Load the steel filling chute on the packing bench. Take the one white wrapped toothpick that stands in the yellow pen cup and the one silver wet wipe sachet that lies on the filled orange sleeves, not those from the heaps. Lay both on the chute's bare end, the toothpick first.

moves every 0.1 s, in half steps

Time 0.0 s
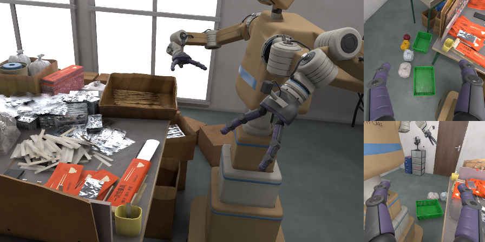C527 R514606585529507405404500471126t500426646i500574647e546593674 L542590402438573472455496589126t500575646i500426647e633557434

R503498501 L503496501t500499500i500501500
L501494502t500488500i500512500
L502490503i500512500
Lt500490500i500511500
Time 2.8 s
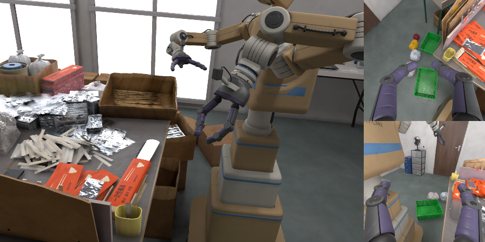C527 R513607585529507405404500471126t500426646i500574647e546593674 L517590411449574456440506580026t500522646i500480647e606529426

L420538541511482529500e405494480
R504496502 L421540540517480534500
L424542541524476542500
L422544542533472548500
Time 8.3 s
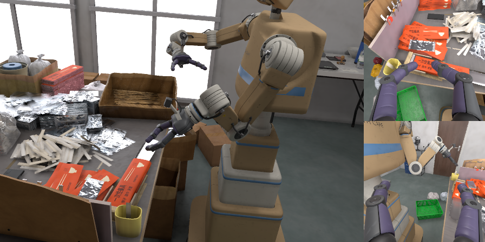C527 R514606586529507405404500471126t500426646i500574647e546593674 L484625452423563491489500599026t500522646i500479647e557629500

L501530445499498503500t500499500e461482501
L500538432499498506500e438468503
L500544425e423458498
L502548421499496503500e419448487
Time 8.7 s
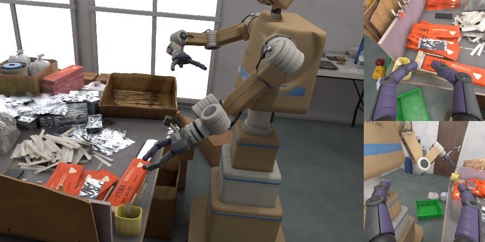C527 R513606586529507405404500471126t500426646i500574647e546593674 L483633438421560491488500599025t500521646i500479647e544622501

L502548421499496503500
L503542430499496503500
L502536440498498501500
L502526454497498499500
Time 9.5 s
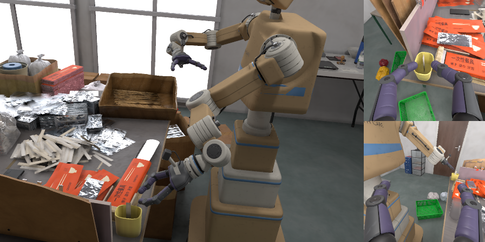C527 R514606585529507405404500471126t500426646i500574647e547593674 L483645418419557489486500599025t500521646i500479647e525606488

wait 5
L501496502
hold
hold
hold
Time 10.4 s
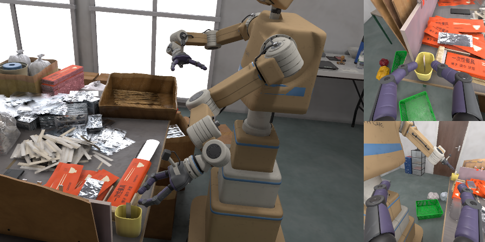C527 R514606585529507405404500471126t500426646i500574647e547593674 L483645418419557489486500599025t500521646i500479647e525606488

L492508498t500497499i500503499
L479518497t500494498i500509497
L473522495500498500500t500498500i500502500
L476520496t500496499i500506498
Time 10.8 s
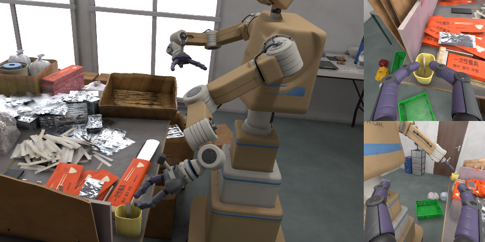C527 R514606585529507405404500471126t500426646i500574647e547593674 L480648418419557489486500599016t500517645i500484645e522601486

L482514497t500501501i500499501
L486510497t500496499i500506499
L490508499t500500501i500499501
L493504500t500495498i500507498
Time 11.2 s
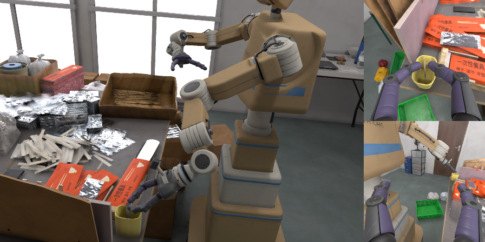C527 R514606585529507405404500471126t500426646i500574647e547593674 L475652417419557488485500599011t500515645i500487645e519597484

L497500499t500499500i500501500
L500498500t500495499i500507498
Lt500503502i500495502
Lt500498501i500500502
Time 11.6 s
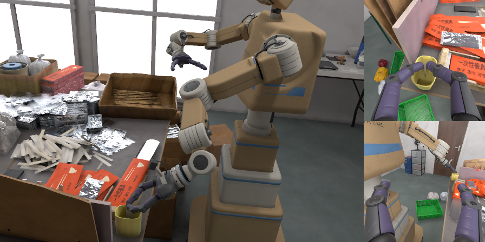C527 R514606585529507405404500471126t500426646i500574647e547593674 L475653417419557488485500599005t500512645i500491644e519596484

Lt500498501i500500502
Lt500496500i500503501
Lt500496500i500504500
Lt500496500i500505500
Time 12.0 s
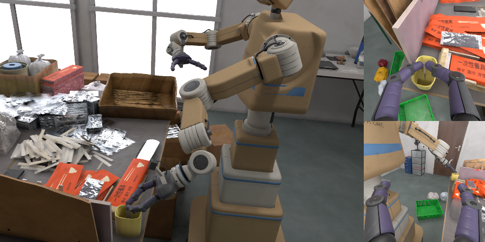C527 R513606585529507405404500471126t500426646i500574647e547593674 L475653417419557488485500599001t500509646i500491647e519596484

Lt500496500i500505500
Lt500497498i500506497
Lt500493496i500513493
L503496501t500489493i500518489
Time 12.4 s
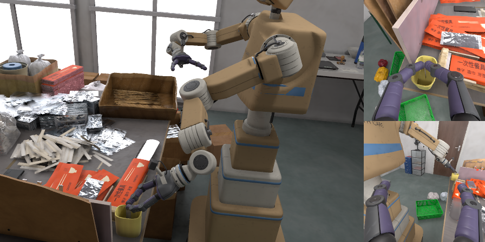C527 R514606585529507405404500471126t500426646i500574647e547593674 L475653417419557488485500599000t500507645i500494646e519596484

L503486501i500517491
L502472499t500488495
L502452499
L504438500
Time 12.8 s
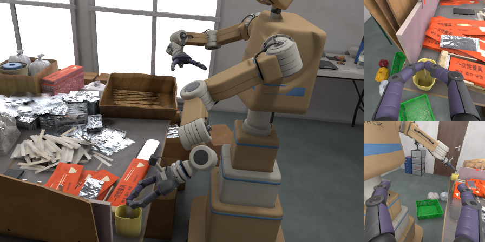C527 R513606585529507405404500471126t500426646i500574647e547593674 L475647417419558488485500599000t500507645i500494646e520598486

L504424500
L502420499
L500430500
L503450501499500503500
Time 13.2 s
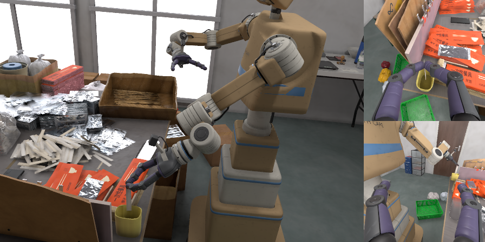C527 R514606585529507405404500471126t500426646i500574647e547593674 L475633417420558488485500599000t500506645i500494646e528609484

L503472501
hold
hold
hold
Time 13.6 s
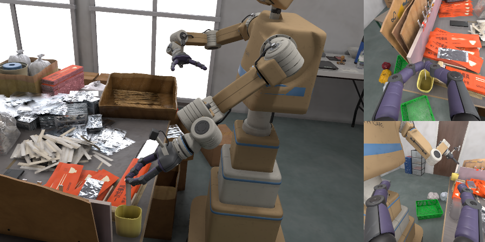C527 R513606585529507405404500471126t500426646i500574647e547593674 L475630417419557488485500599000t500506645i500494646e529610483

L504498514494504499500
L505502530490508495500
L504504547484512493500
L504506559480516491500
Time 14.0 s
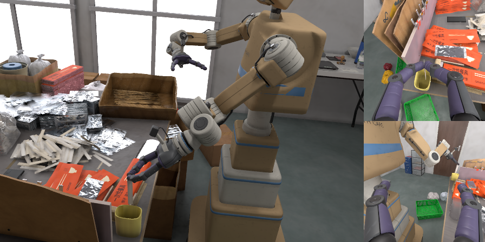C527 R514606585529507405404500471126t500426646i500574647e547593674 L475631422420559488490507599000t500506645i500494646e532614488

L506508570475518487500
L508510577473520486500
L506512581473522486500e570546529
L506510581471522488500e579548509
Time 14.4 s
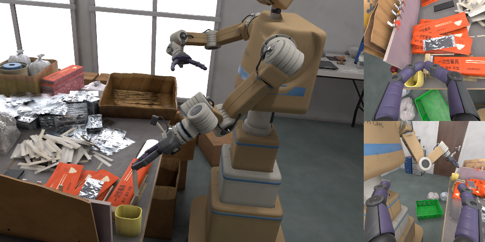C527 R514606586529507405404500471126t500426646i500574647e546593674 L476633438425565487506527596000t500506645i500494646e545624495

L506510581471522488500e589546484
L503508581471522488500e596542442
L502506582473522486500e591528386
L502508586473522486500e567496333
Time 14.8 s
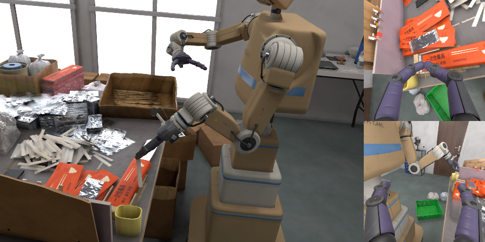C527 R514606586529507405404500471126t500426646i500574647e546593674 L476636455430569483523545586000t500506645i500494646e566633481

L504510589474524488500e518454311
L509512589474524488500e468424340
L509514586474524485500e436420394
L510516584473524484500e423434452
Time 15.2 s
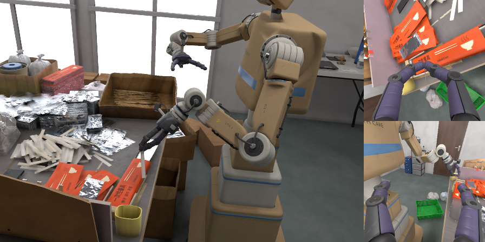C527 R514606585529507405404500471126t500426646i500574647e546593674 L477641473434572479541559570000t500506645i500494646e562617445

L507516583473524484500e426464502
L505516584472522485500e431484529
L505518584473522486500e437500549
L504520582472522485500
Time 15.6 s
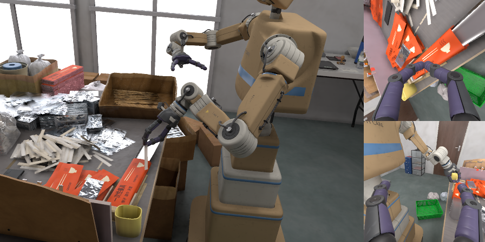C527 R514606585529507405404500471126t500426646i500574647e546593674 L479646490438574473557566549000t500506645i500494646e547611447

L503524581472522485500
L502524579472522485500
L504526578473522486500
L505528579472522485500
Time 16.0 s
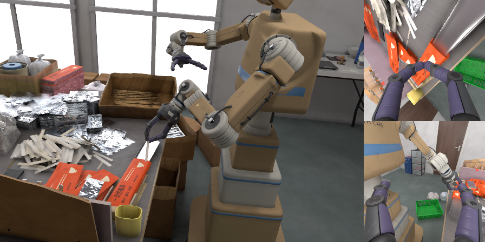C527 R514606586529507405404500471126t500426646i500574647e547593674 L479652507441574466570567524000t500506645i500494646e537613463

L506530577473522484500
L506530577473522484500
L506528574474520485500
L505528568476518489500
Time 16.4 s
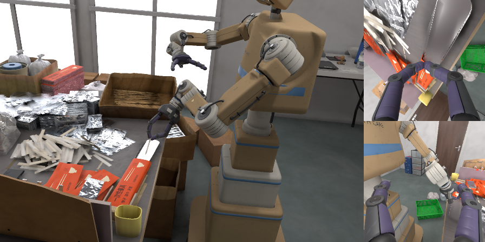C527 R514606586529507405404500471126t500426646i500574647e547593674 L480659523444572460579561500000t500506645i500494646e533615482

L504528552483514492500
L505530537490510495500
L507530522
L506526513
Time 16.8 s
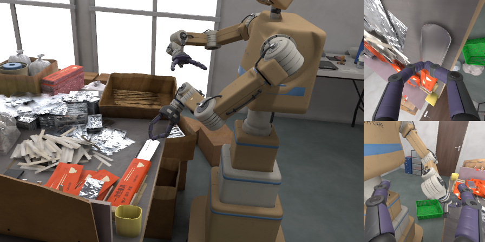C527 R514606586529507405404500471126t500426646i500574647e547593674 L481666532444571457581557488000t500506645i500494646e534615493

L504522507
L501518506
L502514503500500500500
L503510501
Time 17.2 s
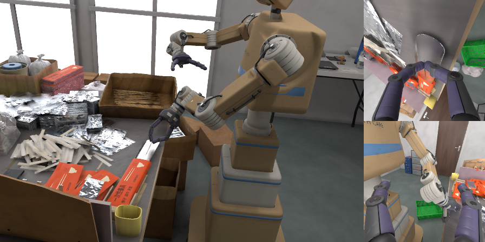C527 R514606586529507405404500471126t500426646i500574647e547593674 L481670533444571457581557488000t500506645i500494646e535616495

L503504501
hold
hold
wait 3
L501498494
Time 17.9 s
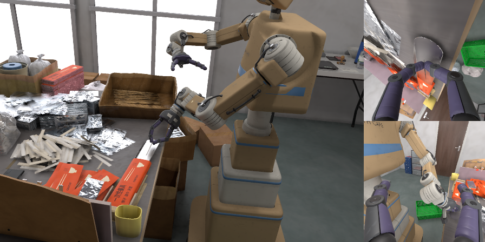C527 R514606586529507405404500471126t500426646i500574647e547593674 L481671534444571457581557488000t500506645i500494646e535616496

hold
hold
hold
L500496500t500494497i500508496
L497494499t500499500i500501500
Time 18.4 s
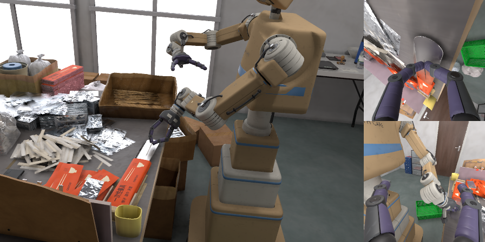C527 R514606586529507405404500471126t500426646i500574647e547593674 L481671533444571457581557488000t500507645i500493646e535616495

Lt500502500i500498500
L499494498t500501500i500500499
L499488498t500503499i500498499
L499480498500502500500t500501500i500500499
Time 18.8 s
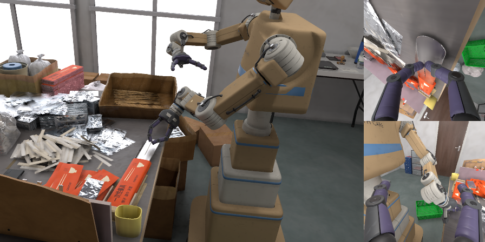C527 R514606586529507405404500471126t500426646i500574647e547593674 L480670533444571457581557488001t500509646i500491646e534616495

L501476497500504496500t500513500i500487500
L501474494502508492500t500523501i500476501
L500468488503514489500t500521500
L494460480501518487500
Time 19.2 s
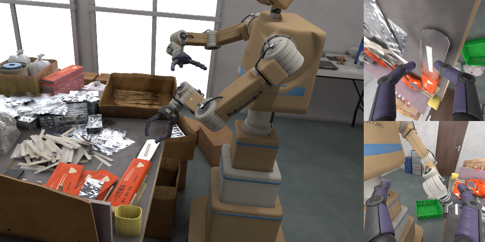C527 R514606586529507405404500471126t500426646i500574647e547593674 L480666533445574460583554485034t500526646i500476646e534616491

L490450466501522483500t500504500
L487444454502524480500
L486450447501522483500
L486460452499518487500
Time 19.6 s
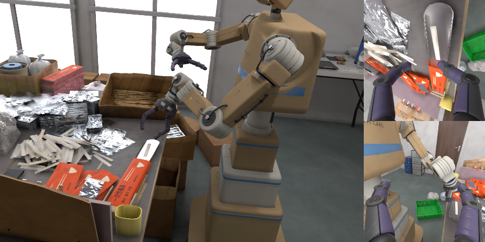C527 R514606586529507405404500471126t500426646i500574647e547593674 L477655525450582471586542470050t500534646i500467647e538619483

L493476469499510494500
hold
L501498497
hold
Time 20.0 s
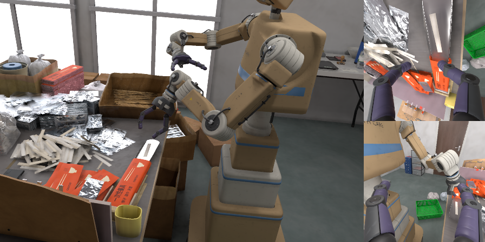C527 R514606586529507405404500471126t500426646i500574647e547593674 L476652521451583473586539466050t500534646i500467647e540620481

hold
Lt500506502i500494502
Lt500515503i500481503
Lt500533501i500469501
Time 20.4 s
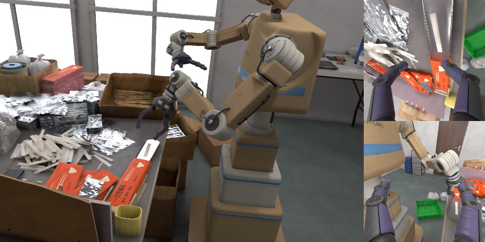C527 R514606586529507405404500471126t500426646i500574647e547593674 L476652521451583473586539466074t500545649i500455649e540620481

Lt500533498i500470499
Lt500520498i500477497
Lt500510498
Lt500505498
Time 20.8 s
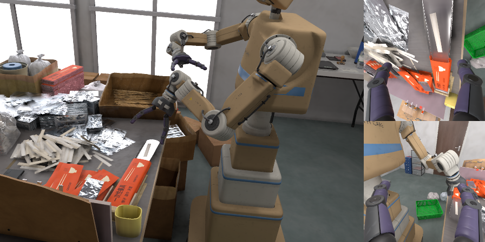C527 R514606586529507405404500471126t500426646i500574647e547593674 L476652521451583473586539466126t500574647i500427647e540620481

hold
L501496494t500495500i500505500
L497492481502498499500t500486501i500512500
L491488463502496499500t500487500
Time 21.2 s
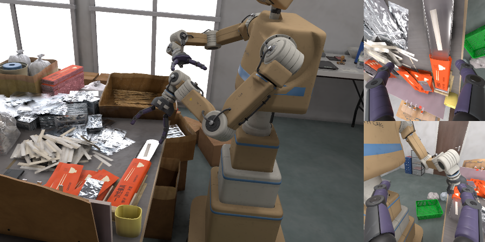C527 R514606586529507405404500471126t500426646i500574647e547593674 L475652519452583473586539467113t500565647i500436647e540620480

L485484446501494502500t500491499i500510499
L478480431502492503500t500494499i500510499
L474476417503490501500t500495500i500511500
L472472407503488501500t500495500i500512500
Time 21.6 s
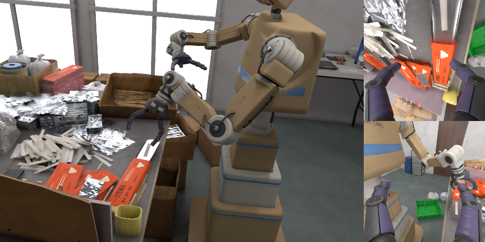C527 R514606586529507405404500471126t500426646i500574647e547593674 L470647504453584471588540474092t500556646i500448647e542621474

L471470400504488502500t500493500i500512497
L469470399502488503500t500492500i500512492
L469472401501488502500t500492500i500506494
L467476403501488497500t500492498i500504495
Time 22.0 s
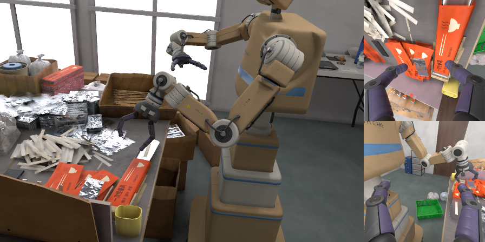C527 R514606586529507405404500471126t500426646i500574647e547593674 L463642483455584470589541482069t500547646i500461640e544621469

L463478400500488493500t500492494
L463482403499488491500i500501499
L459486405497490488500t500499502i500505498
L458490406498492485500t500501502i500500499
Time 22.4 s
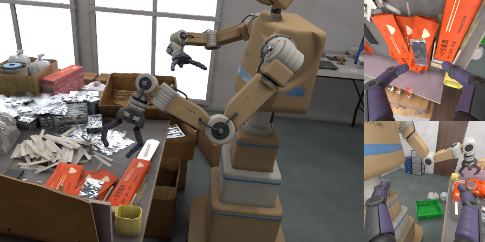C527 R514606585529507405404500471126t500426646i500574647e547593674 L455640462465587466594533489060t500541643i500465638e538616469

L460492414498492485500t500497497i500501500
L468494426496494486500t500493497i500505499
L475494442497494488500t500499497i500498500
L481494455499496491500t500501497
